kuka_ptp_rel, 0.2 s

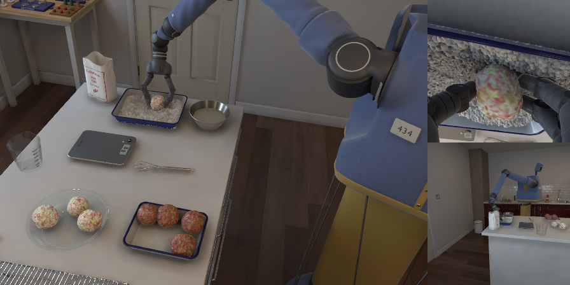R joints 50 121 -127 75 7 57 -44, -29 -1017 943, 42 27 -87, -55 84 -1, 51, tips 0 -38 176, 15 34 178, -15 37 178. Torso joints 805. Base. Camera 1088 -60 1890, -67 -40 -62, -55 83 6

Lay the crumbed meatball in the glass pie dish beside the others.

PTP_REL {A1 -5.94, A2 0.55, A3 5.39, A4 4.59, A5 -5.58, A6 -7.03, A7 -3.10}
GRIP(35.9)
SET_torso({t1 1.9})
